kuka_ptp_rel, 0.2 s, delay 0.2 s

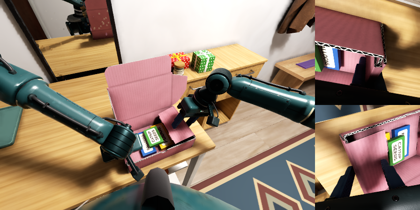R joints 67 41 -76 103 85 -73 37, 445 -90 879, -1 39 -92, -36 86 36, 54. L joints 97 23 -127 127 54 -76 137, 364 118 830, 37 16 -92, -39 92 0, 9. Torso joints 382. Base. Head 0 45. Camera 110 0 1312, 71 0 -71, 0 -100 0

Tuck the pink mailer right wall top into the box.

R: GRIP(52.1)
L: GRIP(5.3)
